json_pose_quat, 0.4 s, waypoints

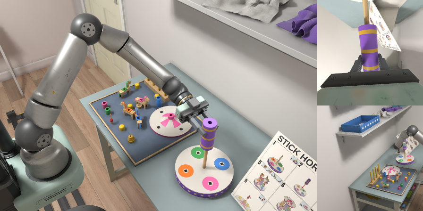R 533 -305 1028, -2 -98 -21, 100 -2 0, 43. Camera 55 -749 1708, 40 63 -67, 83 -56 -3
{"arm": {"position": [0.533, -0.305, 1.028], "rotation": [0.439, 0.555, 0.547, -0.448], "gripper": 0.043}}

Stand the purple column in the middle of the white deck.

{"arm": {"position": [0.533, -0.305, 0.954], "rotation": [0.437, 0.555, 0.549, -0.447], "gripper": 0.033}}
